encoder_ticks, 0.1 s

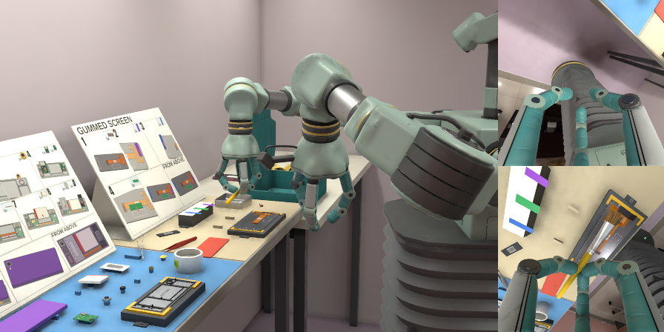R joints 101 39 -90 85 -120 117 24, 555 -229 88, 1 4 -100, -96 28 0, 4, tips 0 -14 132, 7 6 131, -4 6 131. L joints 111 57 -82 120 -98 112 -16, 380 215 165, 0 -26 -97, 68 -71 19, 30, tips 0 23 147, 20 -12 146, -20 -11 146. Torso joints 251. Camera 416 1206 458, 8 -98 -20, -100 -8 -1
3199,2486,1025,3014,682,3382,2318,4,0,-14,132,7,6,131,-4,6,131,3307,2701,1116,3417,936,3323,1862,30,0,23,147,20,-12,146,-20,-11,146,251

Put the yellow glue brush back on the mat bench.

3141,2501,1061,2941,703,3308,2283,0,0,-3,125,-4,-2,120,8,-4,119,3307,2701,1116,3417,936,3323,1862,30,0,23,146,20,-12,146,-20,-11,146,251
